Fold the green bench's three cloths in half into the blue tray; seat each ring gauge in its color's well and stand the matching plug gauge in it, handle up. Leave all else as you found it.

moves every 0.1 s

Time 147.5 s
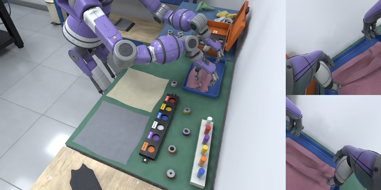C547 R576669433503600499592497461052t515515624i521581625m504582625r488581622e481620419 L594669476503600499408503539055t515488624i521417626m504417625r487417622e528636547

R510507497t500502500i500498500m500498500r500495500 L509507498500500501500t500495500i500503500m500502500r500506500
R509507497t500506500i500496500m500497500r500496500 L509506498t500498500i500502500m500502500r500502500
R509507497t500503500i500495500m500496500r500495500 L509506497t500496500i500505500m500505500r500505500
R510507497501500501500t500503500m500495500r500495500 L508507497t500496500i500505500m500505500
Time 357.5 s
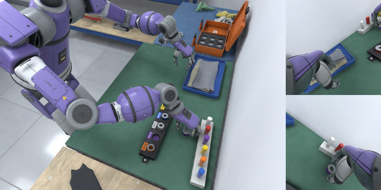C547 R544677364500600500592500461041t515519624i524575626m506575625r490540566e452625344 L550662455500600500408500539042t515481624i523424626m506425625r490460566e476630517

R500505500
R500502500
hold
R500500500t500503500i500497500m500498500
Rt501503500i500498500
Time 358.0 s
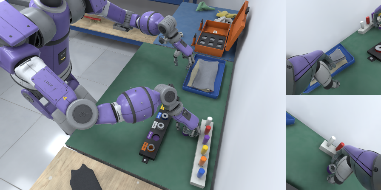C547 R544678364500600500592500461039t515519624i524574625m506574625r490540566e451625345 L550662455500600500408500539042t515481624i523424626m506425625r490460566e476630517

Rt501508499i500496499m500496499r500500498
Rt500501500i500499500m500499500r500499500
Rt500504499i500497499m500497499r500500499
Rt500499500i500499500m500499500r500500501
Rt500501500
Rt500505499i500498500m500498499r500500499
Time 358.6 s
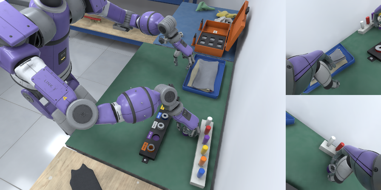C547 R544678364500600500592500461030t515525624i524570625m506570625r490540565e451625344 L550662455500600500408500539042t515481624i523424626m506425625r490460566e476630517

Rt500500501i500500501m500499501r500500501
Rt500500501i499500500m500499500r500500501
Rt500504499i499497499m500497499r500500499
Rt501513497i499493498m500493498r500500497
